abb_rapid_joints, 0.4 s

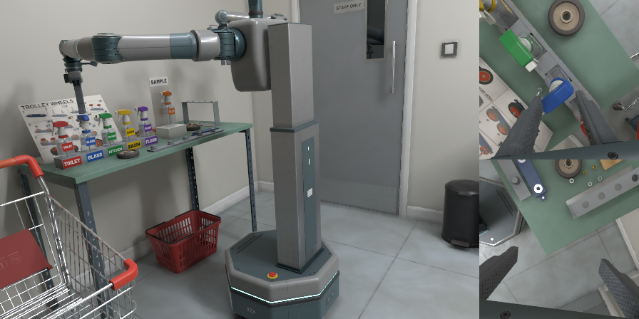R joints 123 58 -103 113 -68 97 2, 512 -328 1217, 0 0 -100, 79 -61 0, 125. L joints 93 66 -88 80 -90 94 71, 613 570 1067, 0 0 -100, -84 54 0, 52. Torso joints 776. Base. Camera -887 1410 1222, 59 -76 -26, -80 -60 -8
T_ROB_R: MoveAbsJ [122.5,57.5,-102.5,113.0,-68.5,97.0,2.5], vmax, fine, tool0;
T_ROB_R: g_MoveTo 125.4;
T_ROB_L: MoveAbsJ [92.6,65.9,-87.9,79.5,-89.8,94.3,71.2], vmax, fine, tool0;
T_ROB_L: g_MoveTo 51.8;
Set_torso [775.7];
Set_base [0.0,0.0,0.0];

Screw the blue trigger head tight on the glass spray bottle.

T_ROB_R: MoveAbsJ [122.6,57.5,-102.5,113.0,-68.4,97.1,2.5], vmax, fine, tool0;
T_ROB_L: MoveAbsJ [93.4,65.8,-88.9,79.4,-89.4,94.1,134.9], vmax, fine, tool0;
Set_torso [774.7];
